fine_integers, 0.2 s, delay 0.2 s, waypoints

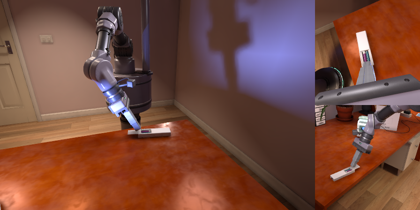R 475 372 792, -25 40 -88, 85 53 0, 0. Camera 963 692 1126, -84 -39 -38, -43 90 1
47534,37196,79224,-13007,-23576,-3304,0

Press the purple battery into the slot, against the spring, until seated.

45546,40947,78910,-12860,-23888,-3770,0
